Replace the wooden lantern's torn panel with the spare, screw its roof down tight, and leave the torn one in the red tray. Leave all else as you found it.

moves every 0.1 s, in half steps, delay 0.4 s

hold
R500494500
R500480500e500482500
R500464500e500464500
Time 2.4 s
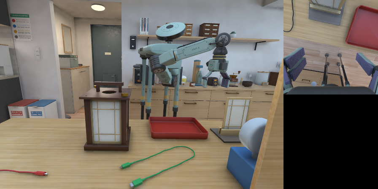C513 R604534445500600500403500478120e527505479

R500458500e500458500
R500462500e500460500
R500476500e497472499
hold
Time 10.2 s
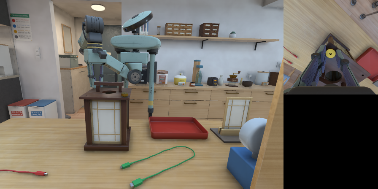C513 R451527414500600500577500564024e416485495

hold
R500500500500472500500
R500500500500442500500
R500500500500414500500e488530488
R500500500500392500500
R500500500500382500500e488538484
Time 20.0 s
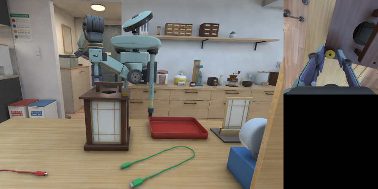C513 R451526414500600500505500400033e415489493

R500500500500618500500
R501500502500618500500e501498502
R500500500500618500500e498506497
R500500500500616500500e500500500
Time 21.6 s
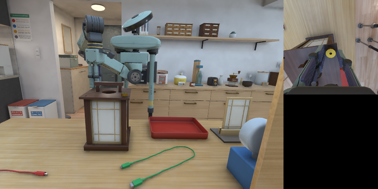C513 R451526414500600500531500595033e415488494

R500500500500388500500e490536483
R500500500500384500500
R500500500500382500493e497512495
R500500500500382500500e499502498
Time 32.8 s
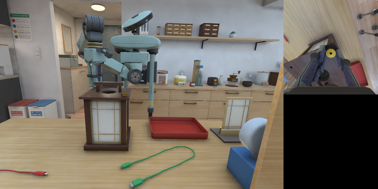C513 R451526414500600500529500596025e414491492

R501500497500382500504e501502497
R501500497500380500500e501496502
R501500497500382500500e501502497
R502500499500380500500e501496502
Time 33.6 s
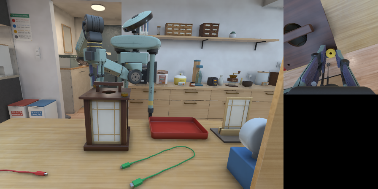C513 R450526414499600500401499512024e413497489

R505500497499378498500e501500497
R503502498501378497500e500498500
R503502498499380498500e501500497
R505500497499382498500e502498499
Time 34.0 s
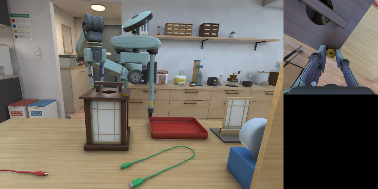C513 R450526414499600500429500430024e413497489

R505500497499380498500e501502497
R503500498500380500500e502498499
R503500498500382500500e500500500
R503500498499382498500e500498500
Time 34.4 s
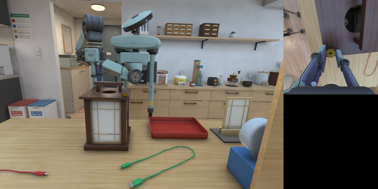C513 R450526414500600500511500401024e413497489

R503500498499382498500e498502501
R502500499499384498500e498514492
R502500499500398500500
R502500499500414500490e499512491
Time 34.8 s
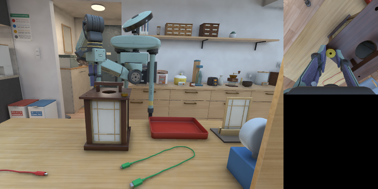C513 R451526414500600500584501446024e413497489

R502498499500450500500
R500494500
R500496500499498498500
hold
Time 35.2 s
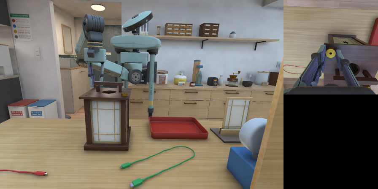C513 R451526414500600500598500520024e412500487

R500500500500500500500
hold
hold
hold
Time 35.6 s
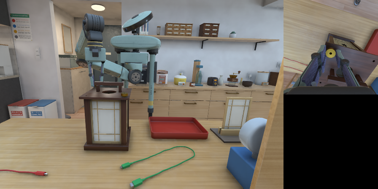C513 R451525414500600500596500527024e412500487

R500488500500502500500e504486502
R496474498500508500500
R484468484500526500500
R469472470500546500500
R454496457500568500500e516480488
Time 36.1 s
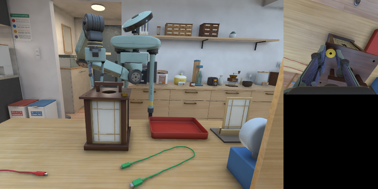C513 R451525414500600500596500527024e413499487

R446522451498584501500e513488486
R449544451498596501500e506502487
R456558456498600501500e502510487
R464566463499604503500e498514489
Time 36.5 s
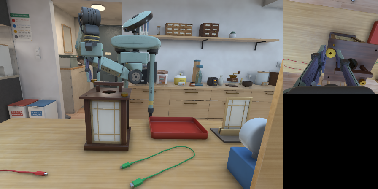C513 R446519409501600500600499502024e416495485

R470566469498604501500e497516490
R474568471498604501500e497518490
R477568472500602500500e499518491
R480568474500602500500e499518487
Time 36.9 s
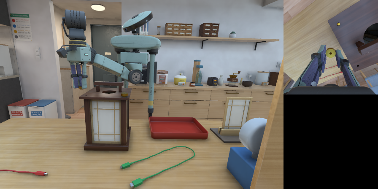C513 R436529399500600501576500436024e417496482

R482568473498602501500e499522487
R481570472498604501500e501522486
R481572472500602500500e503526482
R481576472500602500500e504528479
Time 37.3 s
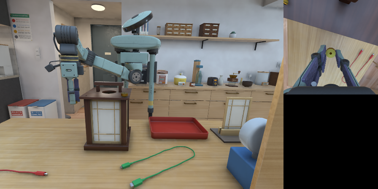C513 R431544392500600501509501400024e417500479

R480580470498602501500e506528478
R481578472498592501500e506532478
R484578477500582500500e506536478
R491562484500556500500
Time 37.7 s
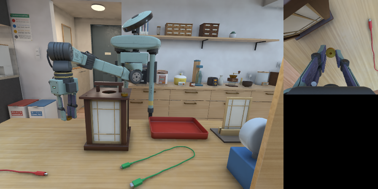C513 R427560386501600501436501423024e418506475

R496542493498532501500
R499528498498514501500
R500520500500504500516
R500510500500500500500
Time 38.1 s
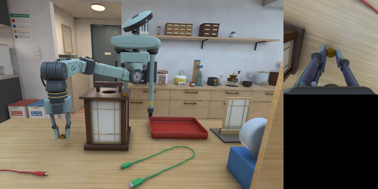C513 R423577381501600501403501477024e419513470

hold
hold
hold
hold
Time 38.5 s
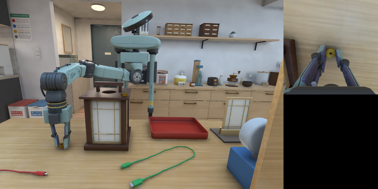C513 R423582380500600500401500486026e419515470

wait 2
R500486500
R501470497500504500500
R503444494500518500500e512470493
R508422486500534500500e522458487
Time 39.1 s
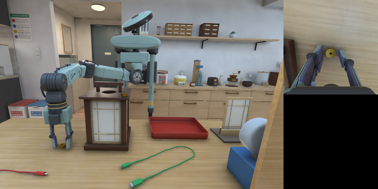C513 R423582380500600500401500486040e419515470

R516400479500554500500e534452475
R523386475500572500500e545448469
R532382475500584500500e552448470
R538386478500590500500e556450470
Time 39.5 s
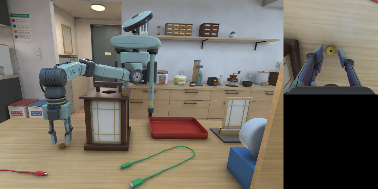C513 R423574379500600500400500495040e421510469

R548390484500596500500e559448470
R559392491500602500500
R573406502502602499500
R587418510502602499500e544450500
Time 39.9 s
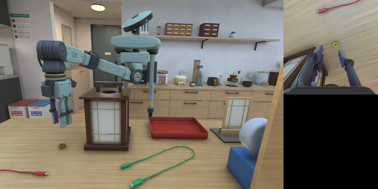C513 R429549374500600499413501549040e432499463

R601438518501600502500
R611458523500596500500
R620478520500592500500e517476506
R618492512502586499500e521494492
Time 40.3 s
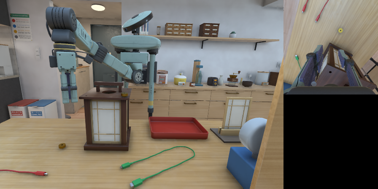C513 R443527373501600500471500596040e443487461

R610500503501570497500e528500481
R592502500501554497500e530502480
R564500500501536497500e524502486
R539498500500520500500e516500491
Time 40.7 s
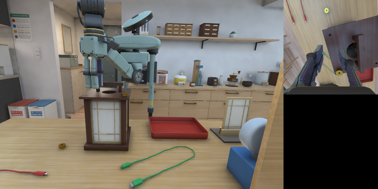C513 R468519378499600500540501592040e448481462

R519498501500508500500
hold
hold
hold
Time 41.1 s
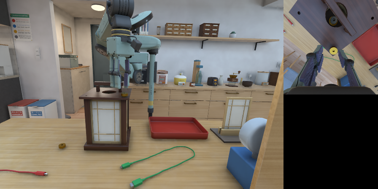C513 R485519379500600500569500572040e453481459

R497508499500504500500
R497518502499510498494e484510500
R497530502499512498500e478516499
R497536502500508500500e482514501
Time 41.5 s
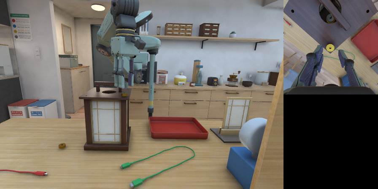C513 R487519379500600500571500571040e454481459

R498530501500504500500
R500520500
R502510499
hold
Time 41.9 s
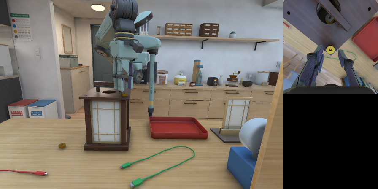C513 R486522379500600500575500567036e451483459

R500500500
R500500500500500500485
hold
R500500500
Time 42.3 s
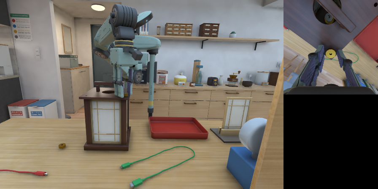C513 R486527379500600500576500565034e449485459

hold
hold
hold
R500500500500500500493
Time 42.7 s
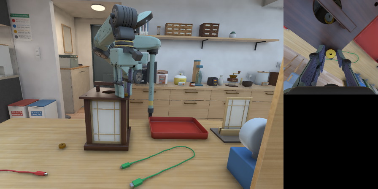C513 R486527379500600500576500565025e449485459

R500500500500500500504
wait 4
R500500500500472500500
R498500501500442500500
R500500500500414500500e494512494
R500498500500392500500
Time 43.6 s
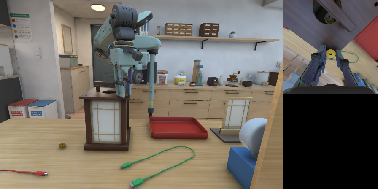C513 R486527379500600500576500565024e449485459

R499498498500382500500e496516493
R499498498500384500500
R500498500500382500500e498516492
R500498500500382500500
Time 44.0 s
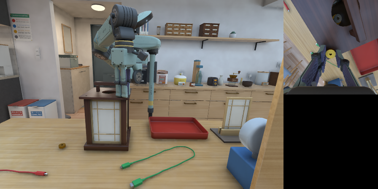C513 R486527379500600500524500597024e448488458

R500498500500382500500e497514495
R499498498500382500500
R499498498500382500500e500512496
R500498500500382500500
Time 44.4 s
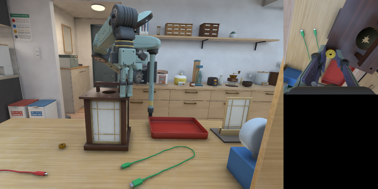C513 R486527379500600500449500586024e447491456

R500498500500382500500e500512493
R500498500500380500500
R500498500500380500500e500510496
R500500500500382500500
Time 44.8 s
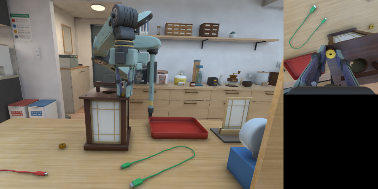C513 R486527379500600500400499503024e447495455

R500500500500380500500e500508496
R502498499500382500500
R502498499500382500500e500508496
R502498499500382500500
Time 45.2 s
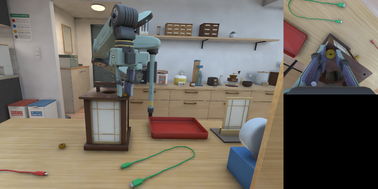C513 R486527379499600500435499424024e446498453

R501498502500382500500e500508496
R501498502502380499500
R501498502502380499500e502502499
R501498502500378500500e498486508
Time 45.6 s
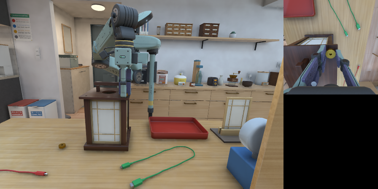C513 R486527379499600500517500402024e446500452

R501500502500380500500
R501500502500384500500e500500500
R501500502500402500500
R501500502500432500510
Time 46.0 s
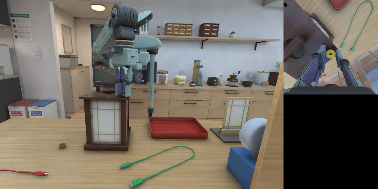C513 R486527379500600500588500452024e446500453

R500500500500494500509
R500500500500554500500e499494503
R500500500500594500500
R500500500500610500500e500488504
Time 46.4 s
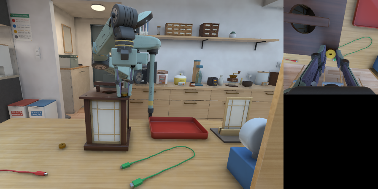C513 R486527379500600499598500521024e446501452

R500500500502616499500
R498498501500622500500e501486506
R500500500500620500500
R499500498500618500500e502490503
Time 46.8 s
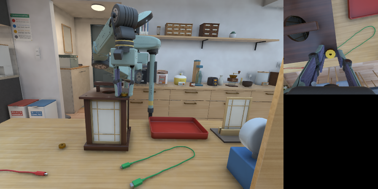C513 R486527379500600499593500464033e446499453

R499500498500620500500
R498500501500618500500e501484506
R500500500500620500500
R500500500500618500500e502484508
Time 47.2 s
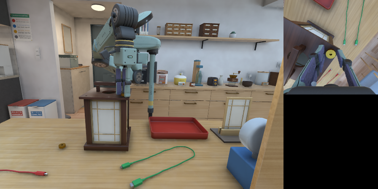C513 R486527379500600500529500404033e446497454

R500500500500620500500
R498498501500620500500e503484505
R500500500500620500500
R501500502500620500500e502482508
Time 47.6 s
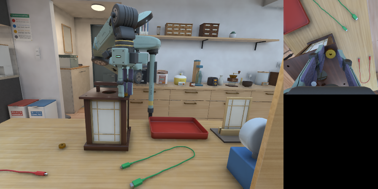C513 R486527379499600500444500417033e447494455

R500500500500620500500
R500498500499620498500e503482510
R501500502499618498500e499494503
R500500500500616500500
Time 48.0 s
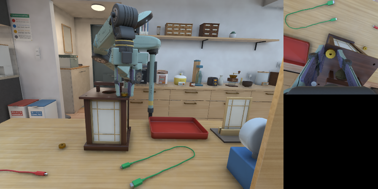C513 R486527379499600501400499492033e447491456

R500500500500618500500
R500500500500618500500e499504498
R500500500500620500500
R500500500500616500500
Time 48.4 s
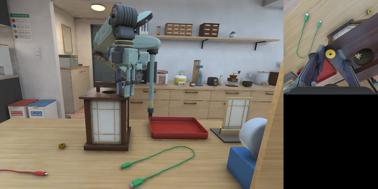C513 R486527379500600500431500573033e448489457

R500500500500604500500e504484507
R501500502500580500486
R500500500500514500500
R500500500500448500500
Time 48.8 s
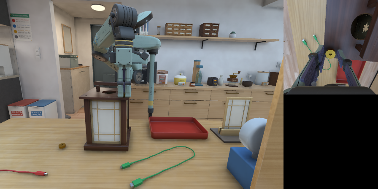C513 R486527379500600500512500599033e448489458

R500500500500408500500e497512495
R500500500500388500500
R500500500500382500500e496516493
R500500500500380500493
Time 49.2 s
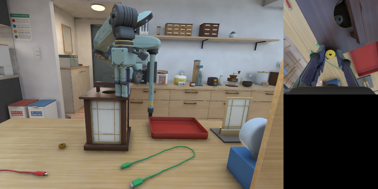C513 R486527379500600500527500596025e448488458

R501500502500380500504e497516490
R500500500502378499500
R500500500502382499500e500512493
R500500500500382500500
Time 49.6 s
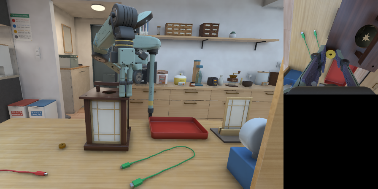C513 R486527379500600500445500584024e447491456

R500500500500382500500
R500500500500382500500e500510496
R500500500500380500500
R498500501500382500500e498510497
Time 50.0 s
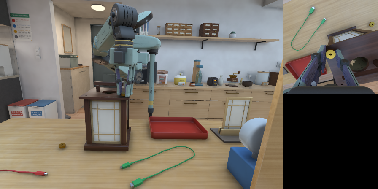C513 R486527379500600500400500509024e447495455

R498500501500382500500
R500500500500382500500e498510497
R500500500500380500500
R500500500500382500500e501508497
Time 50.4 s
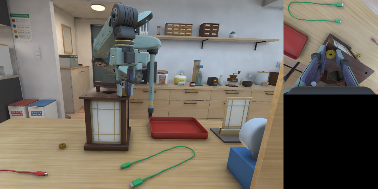C513 R486527379500600500431500428024e447497453

R500500500500382500500
R500500500500380500500e499508498
R500500500500378500500
R500500500500380500500e499490505
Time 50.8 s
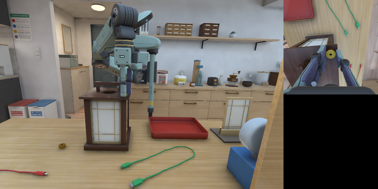C513 R486527379500600500512500401024e446500453

R500500500500382500500e498486508
R500500500498384501500
R500500500500398500500e501506497
R500500500500418500500
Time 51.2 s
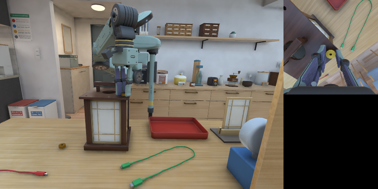C513 R486527379500600500585500448024e446500452

R500500500500452500500
R500500500500482500500
hold
hold
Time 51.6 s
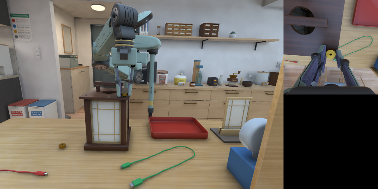C513 R486527379500600500598500521024e446500452

R500500500500534500510
R500500500500572500508e499492505
R500500500500596500500
R500500500500612500500e500488504
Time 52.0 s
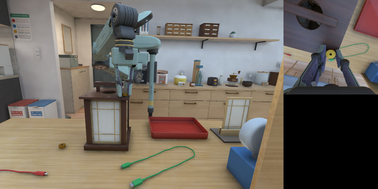C513 R486527379500600500596500529024e446501452

R500500500500618500500
R499498498500618500500e502490503
R499500498500620500500e501486506
R500500500500618500500
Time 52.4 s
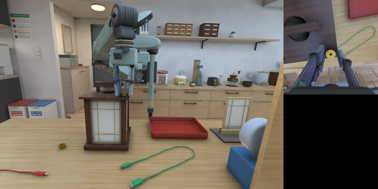C513 R486527379500600500593500463032e446499453

R500500500500618500500e500488507
R500500500500618500500
R498500501500618500500e501486506
R500500500500618500500
